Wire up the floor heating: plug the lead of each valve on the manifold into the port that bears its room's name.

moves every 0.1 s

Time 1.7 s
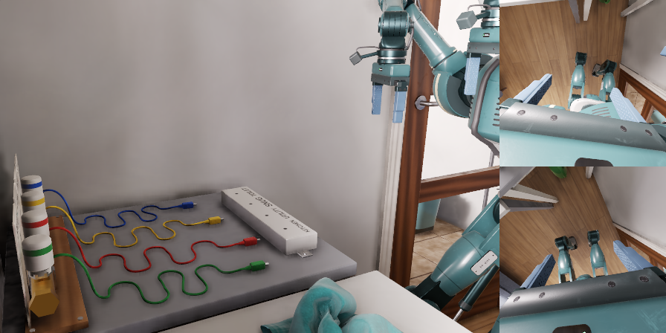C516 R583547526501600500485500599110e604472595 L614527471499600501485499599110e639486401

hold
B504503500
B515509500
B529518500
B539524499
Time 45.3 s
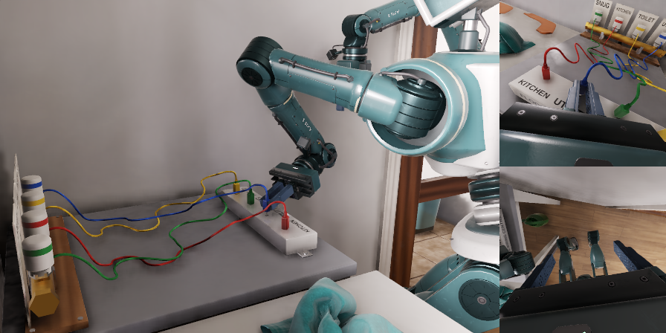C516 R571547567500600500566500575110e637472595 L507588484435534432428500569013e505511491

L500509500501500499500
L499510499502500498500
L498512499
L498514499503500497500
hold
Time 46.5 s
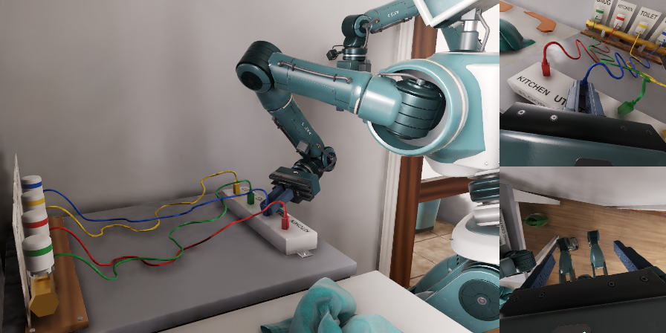C516 R571547567501600500566500575110e637472595 L507590484435534432428500569013e505513491

hold
hold
L500499501500501500515
L500498501500501500518
L504490505
L509481510500500501536
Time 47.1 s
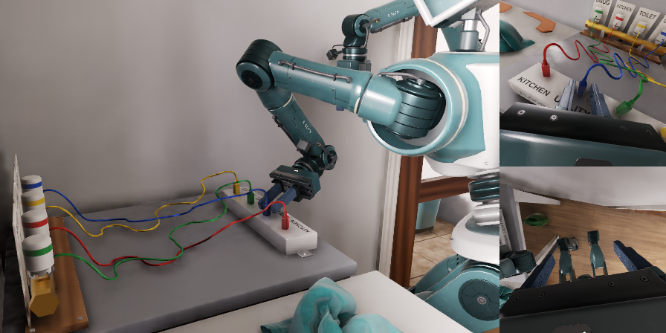C516 R571547567501600500566500575110e637472595 L508588485435535433428500570031e505512492

L514472515e516472514
L517467518500500500539e525461519
L516469517e529460518
L513475513500499500523e523470511
L507485507e512486504
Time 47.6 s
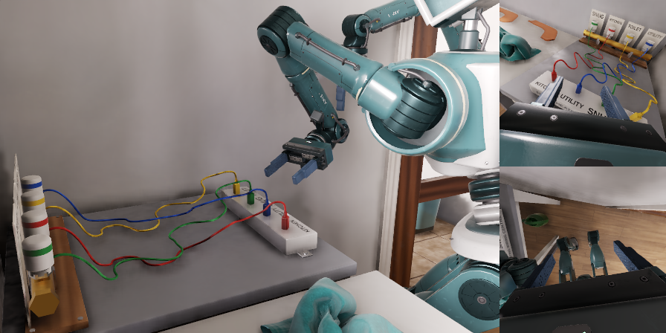C516 R571547567500600500566500575110e637472595 L516573493435535433428500570076e517495499

L502495503e504496501
L500499501
hold
hold
hold
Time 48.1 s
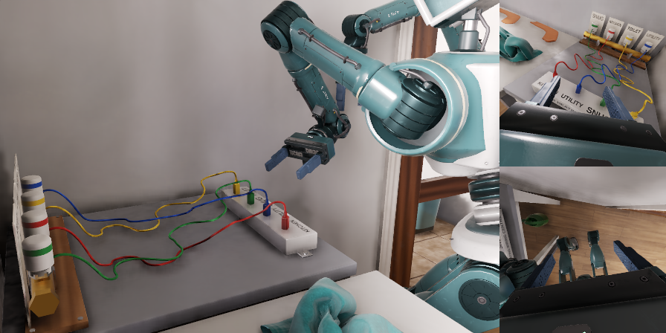C516 R571547567501600500566500575110e637472595 L517571494435535432428500569081e518493499

hold
hold
hold
hold
hold
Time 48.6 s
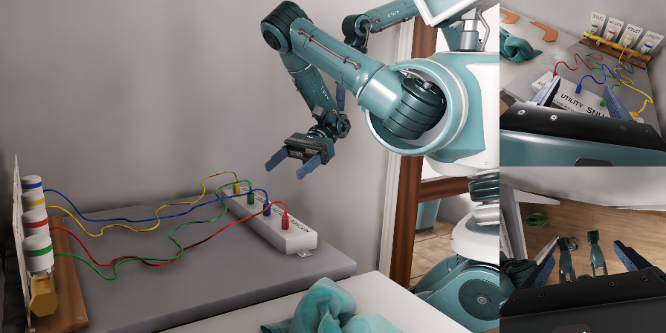C516 R571547567500600500566500575110e637472595 L517571494435535432428500569081e518493499

done
